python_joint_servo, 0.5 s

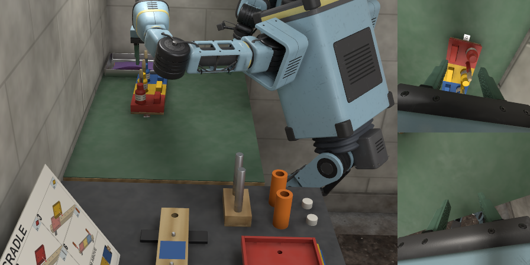R joints 121 -9 -85 111 -99 91 -95, 300 141 141, 21 15 -97, 57 -82 0, 54. L joints 131 74 -88 107 -82 104 -12, 443 421 200, 0 0 -100, 73 69 0, 60. Torso joints 408. Base. Camera -816 1535 898, 58 -64 -50, -73 -68 3
right.servo_j([2.107, -0.159, -1.485, 1.938, -1.736, 1.591, -1.653])
right.gripper.move(0.054)
left.servo_j([2.284, 1.291, -1.538, 1.869, -1.423, 1.809, -0.216])
left.gripper.move(0.060)
torso.move(0.408)
base.move(0.000, 0.000, 0.000)

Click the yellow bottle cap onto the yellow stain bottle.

right.servo_j([2.108, -0.159, -1.485, 1.938, -1.736, 1.592, -1.653])
left.servo_j([2.287, 1.517, -1.488, 2.045, -1.402, 1.866, -0.259])
